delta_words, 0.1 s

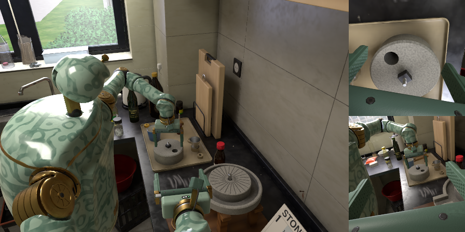R -2 499 548, -13 7 99, 99 1 13, 110. L -49 740 1037, 1 100 -4, -100 2 5, 110. Base. Camera 863, -2 49 87, 100 3 0

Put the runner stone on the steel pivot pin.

R right 0 tipaway 0 L left 27 down 14 away 36 tipaway 2 cw 8 B500500500
